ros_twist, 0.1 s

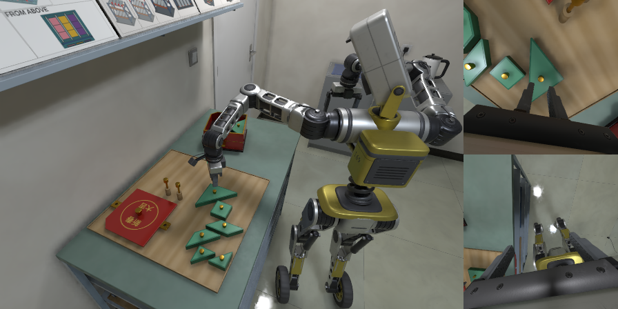R 274 52 1153, 0 0 -100, 0 -100 0, 110. L -11 583 953, 0 0 -100, 96 28 0, 27. Base. Camera -727 479 1664, 78 4 -62, 6 -100 2

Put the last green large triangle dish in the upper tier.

right_twist: {linear: {x: 0.000, y: 0.000, z: 0.000}, angular: {x: 0.00, y: 0.00, z: 0.00}}
right_gripper: {position: 0.110}
left_twist: {linear: {x: 0.000, y: 0.000, z: -0.011}, angular: {x: 0.00, y: 0.00, z: 0.00}}
left_gripper: {position: 0.027}
cmd_vel: {linear: {x: 0.000, y: 0.000}, angular: {z: 0.00}}
